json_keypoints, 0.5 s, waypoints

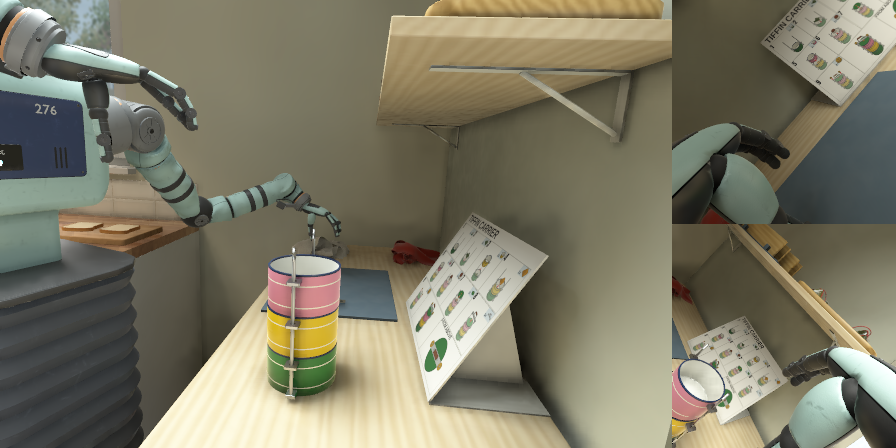R 382 -26 1267, 27 32 -91, 58 70 42, 81, tips 13 -10 103, 20 89 104, 5 90 105. L 274 696 1000, 27 2 -96, -94 -19 -27, 68, tips 13 1 104, 20 -80 105, 5 -80 105. Base. Camera 768 -348 1259, -39 90 -19, 91 41 4
{"right": {"points": [349.1, -64.6, 1376.1, 352.5, -60.7, 1246.1, 410.8, 9.4, 1288.6], "thumb": [12.6, -10.4, 103.3], "index": [19.9, 88.9, 104.3], "middle": [5.3, 89.6, 105.3]}, "left": {"points": [241.6, 694.3, 1115.8, 232.6, 688.1, 988.4, 315.8, 704.5, 1012.2], "thumb": [12.8, 1.0, 104.2], "index": [20.4, -79.9, 105.4], "middle": [5.3, -79.5, 105.2]}, "base": [0.0, 0.0, 0.000]}

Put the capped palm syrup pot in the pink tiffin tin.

{"right": {"points": [349.1, -64.6, 1376.0, 352.5, -60.7, 1246.0, 410.8, 9.3, 1288.6], "thumb": [12.6, -10.3, 103.3], "index": [19.8, 88.9, 104.3]}, "left": {"points": [231.8, 733.5, 1090.1, 212.6, 728.2, 963.9, 295.6, 751.4, 980.8], "thumb": [12.9, 0.9, 104.2], "index": [20.4, -80.1, 105.4], "middle": [5.3, -79.7, 105.3]}, "base": [0.0, 0.1, 0.000]}
